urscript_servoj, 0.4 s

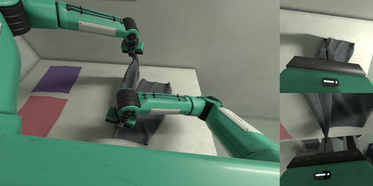R joints 53 5 -79 122 60 -96 112, 295 127 962, -9 29 -95, -9 -96 -28, 5. L joints 108 23 -120 90 91 -57 63, 694 94 1040, 32 -5 -95, -8 -100 3, 4. Torso joints 702. Base. Head 6 54. Camera 128 8 1482, 58 6 -82, 10 -100 0
servoj([0.9319, 0.0935, -1.3872, 2.1288, 1.0554, -1.6694, 1.9478]) # right
rq_move(242) # right
servoj([1.8916, 0.4034, -2.0958, 1.5759, 1.5802, -0.9940, 1.0959]) # left
rq_move(246) # left
set_torso([0.702])
set_base([0.000, 0.000, 0.0000])
set_head([0.0996, 0.9502])

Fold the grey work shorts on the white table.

servoj([0.9108, 0.1929, -1.3829, 2.2207, 1.0384, -1.6588, 1.9483]) # right
rq_move(255) # right
servoj([1.8769, 0.2812, -2.0968, 1.5442, 1.5360, -0.9695, 1.2093]) # left
rq_move(243) # left
set_base([0.000, 0.000, 0.0001])
set_head([0.0992, 0.9487])
